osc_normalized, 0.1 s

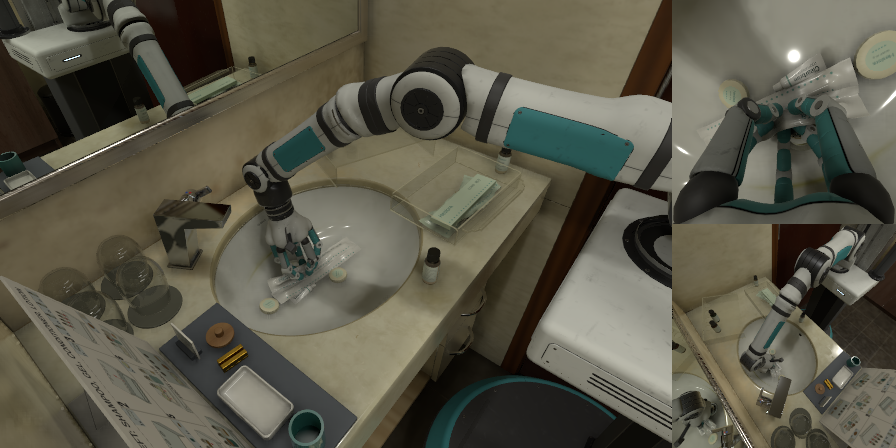R 653 133 677, -32 0 -95, 95 0 -32, 16, tips 0 -16 146, 20 -6 147, 10 13 147, -10 13 147, -21 -7 147. Base. Camera 149 565 1416, 50 -54 -68, -76 -65 -4

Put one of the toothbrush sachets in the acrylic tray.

[0.000, 0.000, 0.000, 0.000, 0.000, 0.000, 0.93, 0.000, 0.008, 0.000, -0.007, 0.008, 0.001, -0.006, -0.007, 0.001, 0.011, -0.009, 0.001, 0.006, 0.004, 0.001, 0.000, 0.000, 0.000]
